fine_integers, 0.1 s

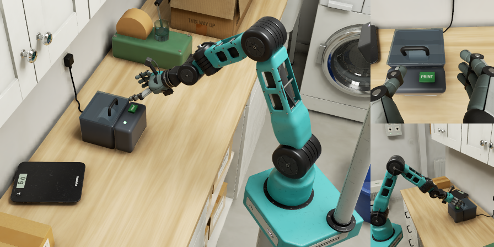R 353 -458 193, 59 -57 -57, -68 -73 2, 75, tips 0 -45 122, 19 45 123, 0 45 123, -19 45 123. Camera 914 961 1482, -34 -64 -69, -90 44 3
35334,-45816,19260,23343,-9049,12103,7531,0,-4547,12172,1934,4464,12331,0,4464,12330,-1935,4463,12330

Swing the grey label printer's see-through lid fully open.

34990,-46245,18861,23188,-9514,12180,7500,0,-4554,12163,1935,4427,12261,0,4427,12261,-1935,4427,12261
